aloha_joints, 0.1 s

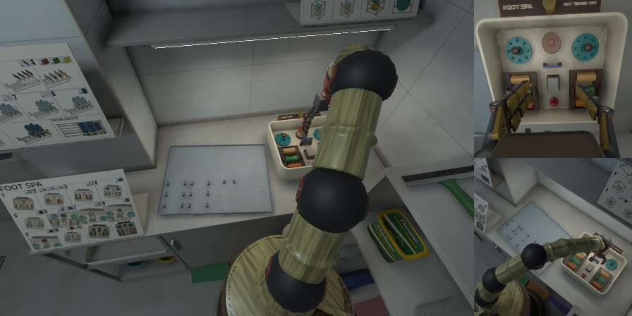R joints 53 27 25 72 0 56 -29, 440 -537 1010, 0 1 -100, -41 -91 0, 90. Torso joints 255. Base. Camera 39 144 1738, 50 -32 -81, -54 -84 0
[0.922, 0.475, 0.440, 1.250, 0.004, 0.977, -0.506, 0.68, 0.255, 0.000, 0.000, 0.000]

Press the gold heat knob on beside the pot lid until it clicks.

[0.922, 0.476, 0.440, 1.249, 0.004, 0.978, -0.505, 0.68, 0.255, 0.000, 0.000, 0.000]
